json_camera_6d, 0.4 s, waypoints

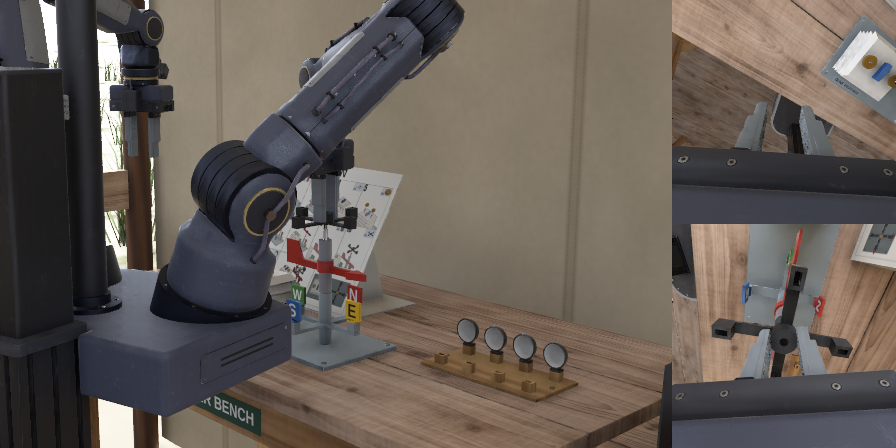R -17 -18 1663, 0 98 19, 53 -16 83, 26. L -359 -137 1853, 0 98 19, 94 7 -34, 34. Base. Camera 533, 0 -98 -19
{"right": {"position": [-0.017, -0.018, 1.663], "rotation": [-0.849, -0.103, 0.518, 0.528, -0.164, 0.833], "gripper": 0.026}, "left": {"position": [-0.359, -0.137, 1.853], "rotation": [0.351, -0.178, 0.919, 0.937, 0.070, -0.344], "gripper": 0.034}, "base": [0.000, 0.000, 0.000]}

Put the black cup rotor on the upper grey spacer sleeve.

{"right": {"position": [-0.018, 0.011, 1.669], "rotation": [-0.849, -0.103, 0.518, 0.528, -0.163, 0.833], "gripper": 0.000}, "left": {"position": [-0.359, -0.137, 1.854], "rotation": [0.351, -0.178, 0.919, 0.937, 0.070, -0.343], "gripper": 0.034}, "base": [0.000, 0.000, 0.000]}
